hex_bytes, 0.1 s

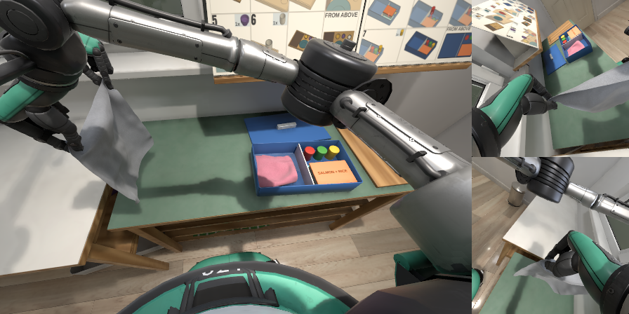R -300 242 197, -3 100 0, -100 -3 -5, 0, tips 13 39 124, 17 48 125, 6 45 63, -10 43 56, -22 42 51. L -332 246 409, 5 100 1, -96 5 -28, 0, tips 15 -40 126, 16 -52 126, 7 -45 63, -10 -43 56, -22 -42 51. Base. Head -8 49. Camera 567, 1 81 59, 100 -1 0

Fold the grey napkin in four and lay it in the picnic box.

80B8238818007FE839FFF8008008008008008008008008008008008008008008007F482B87E8017FE7C6FFF800800800800800800800800800800800800800800800800800800800800
